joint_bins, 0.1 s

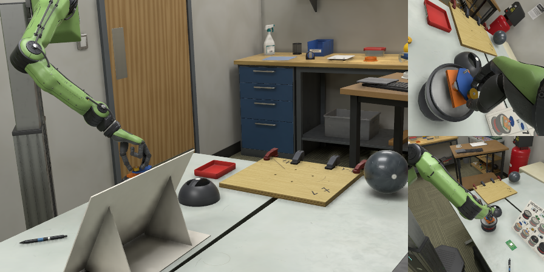R joints -42 54 88 -11 47, 267 -501 884, 5 -20 -98, 100 -2 5, 27, tips 17 25 124, 23 66 124, 6 67 125, -10 43 55. Torso joints 904. Base. Camera 134 -2298 1446, 20 95 -25, 97 -22 -5

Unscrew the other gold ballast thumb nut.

129 127 130 117 153 76 127 128 128 128 130 128 128 128 128 128 127 131 128 128 128 128
